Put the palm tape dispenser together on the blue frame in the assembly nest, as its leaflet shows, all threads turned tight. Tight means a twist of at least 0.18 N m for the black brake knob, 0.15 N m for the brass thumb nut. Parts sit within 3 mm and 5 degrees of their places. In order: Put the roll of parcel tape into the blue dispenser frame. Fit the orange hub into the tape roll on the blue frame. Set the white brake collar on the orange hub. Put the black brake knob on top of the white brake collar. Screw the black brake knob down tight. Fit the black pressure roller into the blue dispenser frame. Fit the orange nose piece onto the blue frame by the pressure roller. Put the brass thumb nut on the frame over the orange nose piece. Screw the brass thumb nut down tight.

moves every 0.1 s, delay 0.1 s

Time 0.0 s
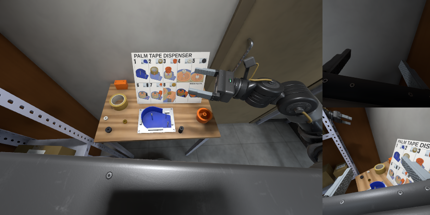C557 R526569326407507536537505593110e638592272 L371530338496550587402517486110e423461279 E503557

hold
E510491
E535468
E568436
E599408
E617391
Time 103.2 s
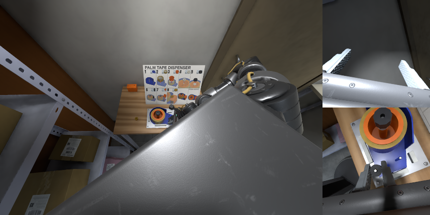C560 R512675325451587510520500598023e598586347 L499432353547502588570560461110e434469253 E464560

R500505499
hold
R500500500
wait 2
R500500500500500500510
R500500500500500500509
hold
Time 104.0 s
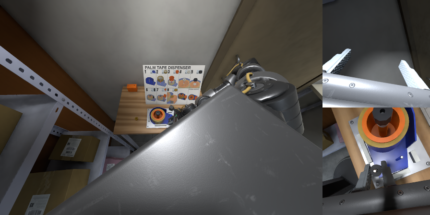C560 R512676325451587510520500598024e598587347 L499432353547502588570560461110e434469253 E464560

hold
R500494500
R500483500
R493473504500502500540
R483468512500505500540
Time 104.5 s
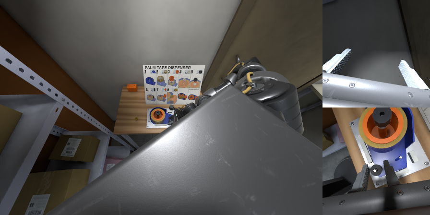C560 R512672325451587510520500598032e599583348 L499432353547502588570560461110e434469253 E464560

R471470521501508501540
R462478529501512502540e464494523
R457486532501515503540e455498524
R455490535501518503532
R456493535501519503500
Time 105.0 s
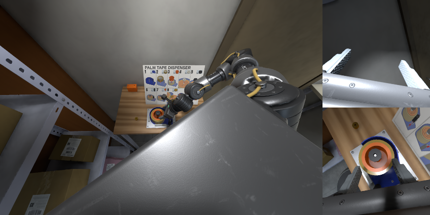C560 R495660338451585521539500592079e581581359 L499432353547502588570560461110e434469253 E464560

R456494535502521503500
R456495535502522503500
R457496535503522503500
R457496535503522503500
R458497535503523502500
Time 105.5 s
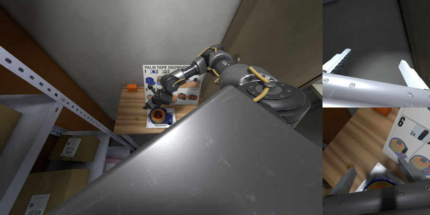C560 R472657357458581541570500571095e551581365 L499432353547502588570560462110e434469253 E464560

R459497535503523502500e435503494
R459498536504523502500
R460499536504523501500
R461499536504522501500
R462500537504521501500
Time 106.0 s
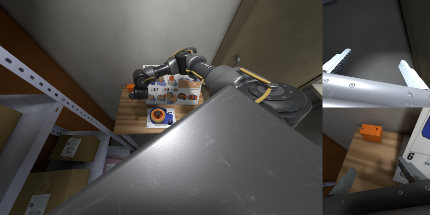C560 R451656376475576560592500538095e520583360 L499432353547502588570560461110e434469253 E464560

R464501538504519501500
R470506539503517501500
R481513540503515501500
R492519534503512500500
R499521522502508500500
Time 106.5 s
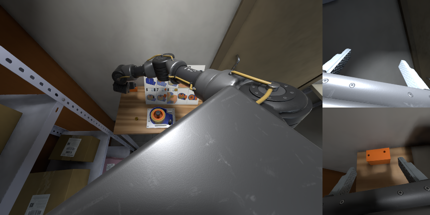C560 R437659396495573569600500508095e499583350 L499432353547502588570560461110e434469253 E464560

R501520510501504500500
R502516504
R501510500
R501505500
hold
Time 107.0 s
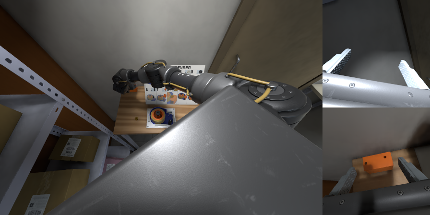C560 R437667400499572570600500502095e495587346 L499432353547502588570560461110e434469253 E464560

hold
hold
R500504502500501500500
R501507504
R501510506
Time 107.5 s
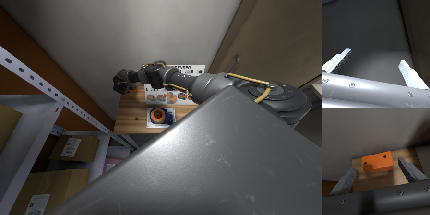C560 R437668401499572570600500501095e495587345 L499432353547502588570560461110e434469253 E464560

R501511507
R500510506
R500506505500500500460
R500503503500500501460
R500501501500500501460
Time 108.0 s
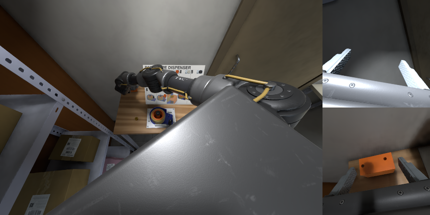C560 R437673404499572570600500501095e492590342 L499432353547502588570560461110e434469253 E464560

hold
hold
R500499500500500500460
R500499499500500499460
R500499500500500500490
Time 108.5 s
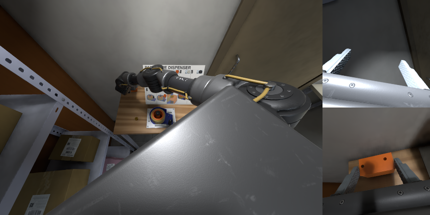C560 R437673404499572570600500501078e493590342 L499432353547502588570560461110e434469253 E464560

R500498499500500500490
R500489499500499500490
R500479495500497500500
R500473482500493500500
R500472466500489500500
